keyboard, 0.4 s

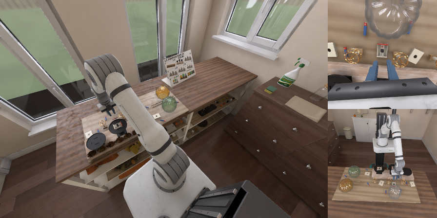R -398 663 530, 0 100 0, 74 0 67, 22. Base. Head -40 49. Camera 791, 0 76 66, 100 0 0

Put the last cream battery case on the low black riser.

> a3 f52 w5 e7
